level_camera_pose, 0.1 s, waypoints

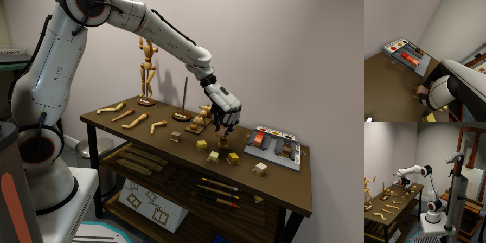R 206 371 756, 3 100 4, 87 -1 -49, 9, tips 22 47 176, 22 90 178, 9 64 89, -15 61 79, -31 60 72. Base. Camera 450, 5 43 90, 99 -11 0
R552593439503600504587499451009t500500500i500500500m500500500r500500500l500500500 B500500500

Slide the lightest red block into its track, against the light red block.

R565593435503600503587499451000t502522493i503480494l501500500 B500499500
